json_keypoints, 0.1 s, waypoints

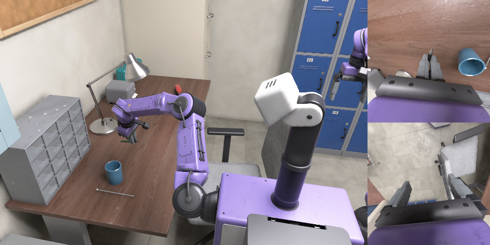R 518 -246 1183, 0 0 -100, 0 100 0, 94. L 493 593 886, 30 2 -95, -92 28 -28, 8. Camera -494 156 1670, 82 16 -55, 20 -98 0
{"right": {"points": [518.5, -246.2, 1302.5, 518.5, -302.9, 1182.4, 518.5, -188.9, 1182.7]}, "left": {"points": [457.2, 590.2, 1000.0, 480.4, 597.0, 881.7, 506.4, 589.1, 889.7]}}

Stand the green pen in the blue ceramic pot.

{"right": {"points": [518.2, -246.0, 1302.8, 518.2, -302.8, 1182.7, 518.3, -188.8, 1182.9]}, "left": {"points": [426.2, 610.8, 1020.9, 457.5, 595.2, 905.7, 476.1, 592.7, 912.8]}}
